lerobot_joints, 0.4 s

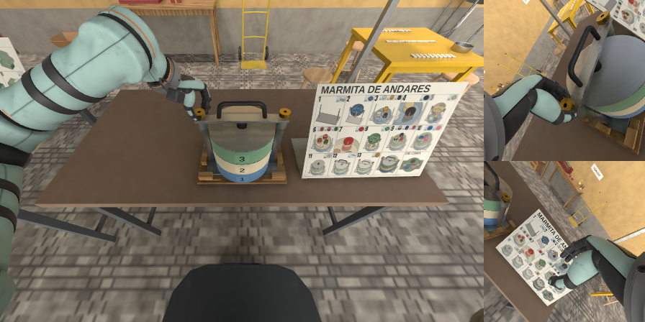R joints 63 133 -31 109 151 -78 25, 402 -414 388, 0 1 -100, 99 17 0, 42, tips 13 12 105, 17 66 105, 3 67 105. L joints 81 58 -42 114 101 -100 70, 524 108 233, 0 0 -100, -86 50 0, 23, tips 13 -22 104, 18 -58 105, 3 -59 106. Torso joints 180. Base. Head 0 43. Camera 182 -1 505, 57 0 -82, 0 -100 0
{"right_j1.pos": 62.9, "right_j2.pos": 132.8, "right_j3.pos": -30.9, "right_j4.pos": 108.7, "right_j5.pos": 150.8, "right_j6.pos": -77.8, "right_j7.pos": 24.8, "right_grip.pos": 52, "right_thumb_x.pos": 12.5, "right_thumb_y.pos": 11.9, "right_thumb_z.pos": 104.5, "right_index_x.pos": 17.3, "right_index_y.pos": 66.2, "right_index_z.pos": 105.5, "right_middle_x.pos": 3.0, "right_middle_y.pos": 67.0, "right_middle_z.pos": 105.2, "left_j1.pos": 80.6, "left_j2.pos": 57.6, "left_j3.pos": -41.5, "left_j4.pos": 114.3, "left_j5.pos": 101.2, "left_j6.pos": -100.4, "left_j7.pos": 70.5, "left_grip.pos": 29, "left_thumb_x.pos": 12.7, "left_thumb_y.pos": -22.1, "left_thumb_z.pos": 104.2, "left_index_x.pos": 18.2, "left_index_y.pos": -57.5, "left_index_z.pos": 105.1, "left_middle_x.pos": 3.5, "left_middle_y.pos": -58.7, "left_middle_z.pos": 106.2, "t1.pos": 179.7, "forward.pos": 0.0, "left.pos": 0.0, "turn_left.pos": 0.0, "pan.pos": 0.0, "tilt.pos": 43.0}

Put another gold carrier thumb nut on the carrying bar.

{"right_j1.pos": 66.8, "right_j2.pos": 126.6, "right_j3.pos": -26.5, "right_j4.pos": 108.1, "right_j5.pos": 155.0, "right_j6.pos": -86.3, "right_j7.pos": 24.5, "right_grip.pos": 53, "right_thumb_x.pos": 12.6, "right_thumb_y.pos": 11.1, "right_thumb_z.pos": 104.5, "right_index_x.pos": 17.2, "right_index_y.pos": 66.3, "right_index_z.pos": 105.4, "right_middle_x.pos": 3.0, "right_middle_y.pos": 67.1, "right_middle_z.pos": 105.2, "left_j1.pos": 80.5, "left_j2.pos": 57.6, "left_j3.pos": -41.5, "left_j4.pos": 114.4, "left_j5.pos": 101.1, "left_j6.pos": -100.4, "left_j7.pos": 70.4, "left_grip.pos": 35, "left_thumb_x.pos": 12.6, "left_thumb_y.pos": -19.5, "left_thumb_z.pos": 104.6, "left_index_x.pos": 18.2, "left_index_y.pos": -59.7, "left_index_z.pos": 105.7, "left_middle_x.pos": 2.8, "left_middle_y.pos": -61.8, "left_middle_z.pos": 106.5, "t1.pos": 180.0, "forward.pos": -0.2, "left.pos": 0.1, "turn_left.pos": 0.0, "pan.pos": 0.0, "tilt.pos": 43.0}
